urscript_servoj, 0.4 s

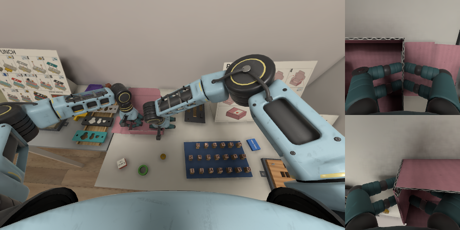R joints 96 -7 -125 86 81 -65 11, 440 41 2, 30 -15 -94, 7 99 -14, 18, tips 19 -12 108, 19 22 106, -19 19 106, -19 -11 107. L joints 72 48 -95 97 81 -79 -42, 441 212 -6, -12 0 -99, 3 100 0, 0, tips 19 7 107, 19 -7 107, -19 -6 106, -19 7 107. Torso joints 679. Base. Head 0 56. Camera 122 1 567, 56 0 -83, 0 -100 0
servoj([1.6804, -0.1303, -2.1833, 1.5053, 1.4096, -1.1317, 0.1997]) # right
rq_move(214) # right
set_thumb([0.019, -0.012, 0.108]) # right
set_index([0.019, 0.022, 0.106]) # right
set_middle([-0.019, 0.019, 0.106]) # right
set_ring([-0.019, -0.011, 0.107]) # right
servoj([1.2647, 0.8364, -1.6519, 1.6884, 1.4196, -1.3737, -0.7285]) # left
rq_move(255) # left
set_thumb([0.019, 0.007, 0.107]) # left
set_index([0.019, -0.007, 0.107]) # left
set_middle([-0.019, -0.006, 0.106]) # left
set_ring([-0.019, 0.007, 0.107]) # left
set_torso([0.679])
set_base([0.000, 0.000, 0.0000])
set_head([-0.0010, 0.9757])

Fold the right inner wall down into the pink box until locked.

servoj([1.5963, -0.2772, -2.1833, 1.5071, 1.0612, -1.5190, 0.4856]) # right
rq_move(231) # right
set_thumb([0.019, -0.010, 0.107]) # right
set_index([0.019, 0.015, 0.104]) # right
set_middle([-0.019, 0.011, 0.104]) # right
servoj([1.2667, 0.8238, -1.6695, 1.6653, 1.4358, -1.3685, -0.7400]) # left
set_thumb([0.019, 0.004, 0.105]) # left
set_index([0.019, -0.002, 0.103]) # left
set_middle([-0.019, -0.006, 0.108]) # left
set_ring([-0.019, 0.006, 0.109]) # left
set_torso([0.678])
set_base([0.000, 0.000, -0.0002])
set_head([-0.0010, 0.9738])
